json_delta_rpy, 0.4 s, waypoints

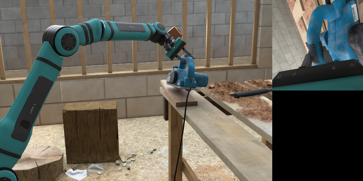R 968 435 971, 73 -21 -65, -65 10 -76, 32. Camera 414 -1227 1293, 16 95 -26, 99 -17 -3

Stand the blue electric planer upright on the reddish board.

{"arm": {"position": {"x": -13.6, "y": -9.4, "z": -19.1}, "rotation": {"roll": 0.1, "pitch": 0.8, "yaw": 0.3}, "grip": 0.20}}
